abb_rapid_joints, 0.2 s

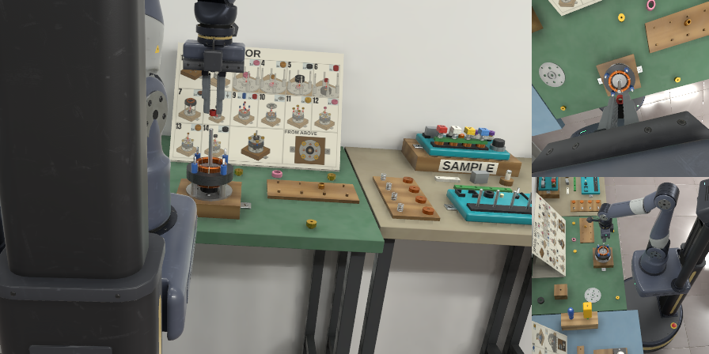R joints 24 10 113 0 57 -22, 332 -124 209, 1 -1 -100, -4 -100 1, 13. Torso joints 521. Base. Camera -681 -148 491, 92 -8 -38, -6 -100 7
MoveAbsJ [24.5,9.8,113.2,-0.2,56.7,-22.3], vmax, fine, tool0;
g_MoveTo 12.7;
Set_torso [521.3];
Set_base [0.0,0.0,0.0];

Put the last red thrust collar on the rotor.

MoveAbsJ [24.2,10.4,113.9,0.1,55.4,-22.1], vmax, fine, tool0;
g_MoveTo 0.0;
